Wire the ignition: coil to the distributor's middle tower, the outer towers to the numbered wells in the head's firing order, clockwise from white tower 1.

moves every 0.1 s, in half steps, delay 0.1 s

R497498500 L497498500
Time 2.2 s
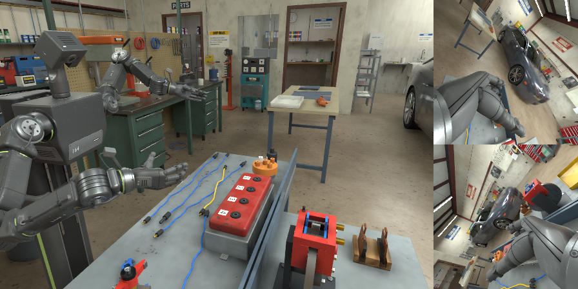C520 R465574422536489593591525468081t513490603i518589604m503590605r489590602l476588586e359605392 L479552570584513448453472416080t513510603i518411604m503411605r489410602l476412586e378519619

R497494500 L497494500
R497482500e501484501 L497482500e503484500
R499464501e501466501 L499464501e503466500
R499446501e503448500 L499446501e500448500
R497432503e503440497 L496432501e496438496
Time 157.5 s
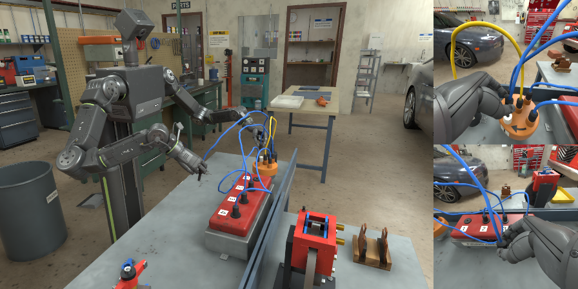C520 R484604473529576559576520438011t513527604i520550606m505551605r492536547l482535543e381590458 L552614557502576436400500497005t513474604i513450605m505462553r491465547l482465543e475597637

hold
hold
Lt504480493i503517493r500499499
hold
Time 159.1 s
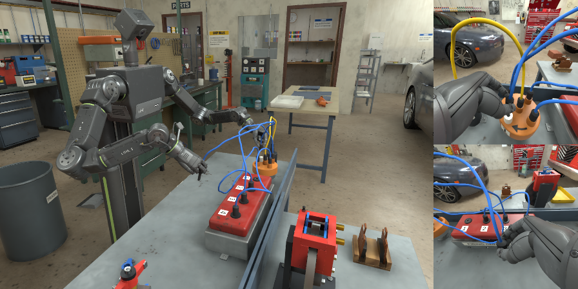C520 R484604473529576559576520438011t513527604i520551606m505551605r492536547l482535543e381590458 L553616558502576436400500497005t514473604i515450605m505462553r491464547l482465543e475597637

L499522501
L499520501
L499516501
L499512501
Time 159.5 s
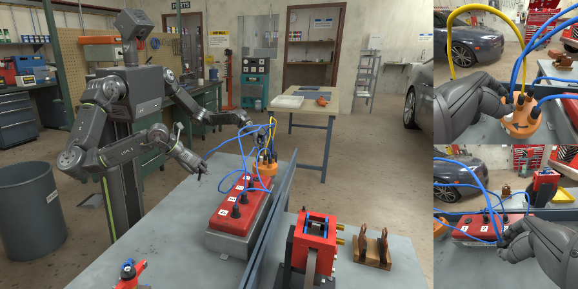C520 R484604473529576559576520438011t513527604i520551606m505551604r492536547l482535543e381590458 L553619558502576436400500497005t514473604i515450605m505462553r491464547l482465543e474598637

L499510501
L499510501
L497510500
L497510500
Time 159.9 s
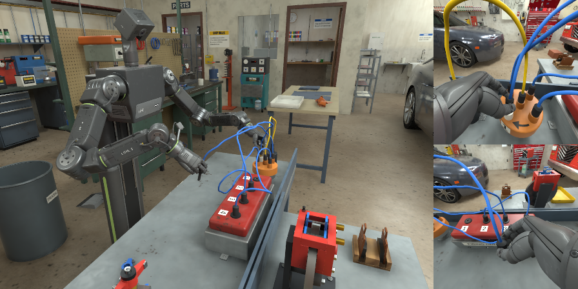C520 R484604473529576559576520438011t513527604i520551606m505551604r492536547l482535543e381590458 L553621558502576436400500497005t514473604i515450605m505462553r491464547l482465543e473599636

L497510500
L497510503
L499510501
L499510501
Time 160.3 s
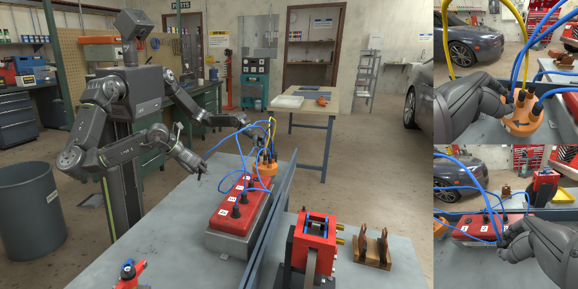C520 R484604473529576559576520438011t513527604i520551606m505551604r492536547l482535543e381590458 L553623558502576436400500497004t515473604i515450605m505462553r491464547l482465543e473599636

hold
hold
hold
Lt502482493i501518492
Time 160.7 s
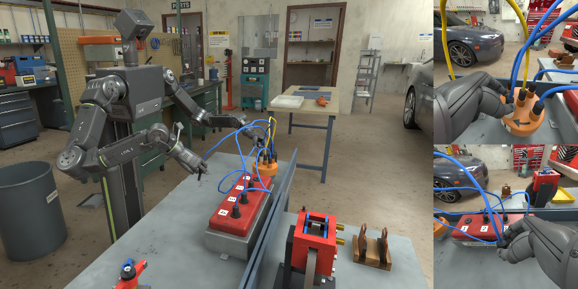C520 R484604473529576559576520438011t513527604i520551606m505551604r492536547l482535543e381590458 L553624558502576436400500497004t515473604i515450605m505462553r491464547l482465543e473599636

Lt501491497i500509497
L497504500t500501500i501500500
Li501499500
Lt500501500i501499500
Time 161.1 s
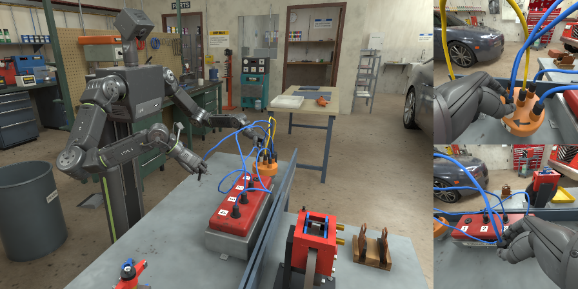C520 R484604473529576559576520438011t513527604i520551606m505551604r492536547l482535543e381590458 L553624558502576436400500497006t515474604i514449605m505462553r491464547l482465543e473599636

L499496501t500502500i501498500
L499488501t500504500i501497500
L499480501t498504500i499496500m500501504r500500501l500500502
L497476500503500500500t498502500m500502506r500502505l500502504
